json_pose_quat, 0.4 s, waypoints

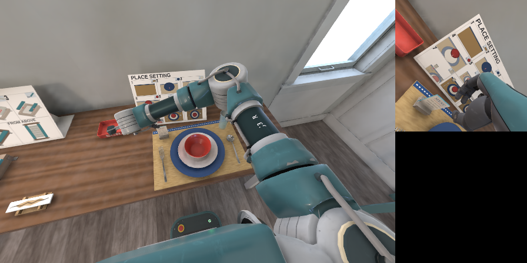R 562 95 168, 12 -32 -94, 99 2 12, 20, tips 15 29 124, 24 64 126, 6 64 125, -10 40 66, -21 39 59. Base. Camera 126 -15 670, 56 -12 -82, -21 -98 0
{"arm": {"position": [0.562, 0.095, 0.168], "rotation": [0.161, 0.695, 0.697, -0.071], "gripper": 0.020, "thumb": [0.015, 0.029, 0.124], "index": [0.024, 0.064, 0.126], "middle": [0.006, 0.064, 0.125], "ring": [-0.010, 0.040, 0.066], "little": [-0.021, 0.039, 0.059]}, "base": [0.000, 0.000, 0.000]}

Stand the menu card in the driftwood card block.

{"arm": {"position": [0.526, 0.064, 0.222], "rotation": [0.160, 0.696, 0.697, -0.073], "index": [0.023, 0.064, 0.126], "ring": [-0.010, 0.040, 0.065], "little": [-0.022, 0.039, 0.059]}}
